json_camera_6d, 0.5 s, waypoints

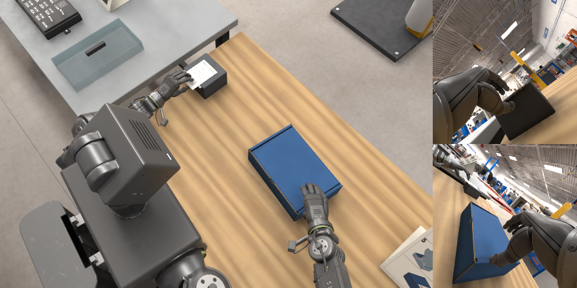R 253 164 1128, 2 -3 100, -6 -100 -3, 62, tips 13 2 104, 17 76 105, 3 77 105, -10 77 102, -23 78 91. L -98 -215 1398, 68 -29 67, -35 67 65, 23, tips 13 -21 104, 17 -57 105, 3 -57 105, -11 -57 102, -23 -60 92. Base. Camera 2034, -4 -44 -90
{"right": {"position": [0.253, 0.164, 1.128], "rotation": [-0.998, 0.055, 0.021, -0.056, -0.998, -0.033], "gripper": 0.062, "thumb": [0.013, 0.002, 0.104], "index": [0.017, 0.076, 0.105], "middle": [0.003, 0.077, 0.105], "ring": [-0.010, 0.077, 0.102], "little": [-0.023, 0.078, 0.091]}, "left": {"position": [-0.098, -0.215, 1.398], "rotation": [0.641, 0.679, -0.357, -0.351, 0.674, 0.650], "gripper": 0.023, "thumb": [0.013, -0.021, 0.104], "index": [0.017, -0.057, 0.105], "middle": [0.003, -0.057, 0.105], "ring": [-0.011, -0.057, 0.102], "little": [-0.023, -0.060, 0.092]}, "base": [0.000, 0.000, 0.000]}

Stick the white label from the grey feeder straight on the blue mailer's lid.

{"right": {"position": [0.252, 0.164, 1.128], "rotation": [-0.999, 0.048, 0.024, -0.048, -0.999, -0.023], "gripper": 0.061, "thumb": [0.013, 0.003, 0.104], "index": [0.018, 0.076, 0.105], "middle": [0.003, 0.077, 0.105], "ring": [-0.010, 0.077, 0.102], "little": [-0.023, 0.078, 0.091]}, "left": {"position": [-0.099, -0.214, 1.397], "rotation": [0.641, 0.679, -0.357, -0.351, 0.674, 0.650], "gripper": 0.010, "thumb": [0.013, -0.028, 0.104], "index": [0.017, -0.049, 0.105], "middle": [0.004, -0.049, 0.105], "ring": [-0.011, -0.047, 0.102], "little": [-0.023, -0.051, 0.092]}, "base": [0.001, 0.000, 0.000]}
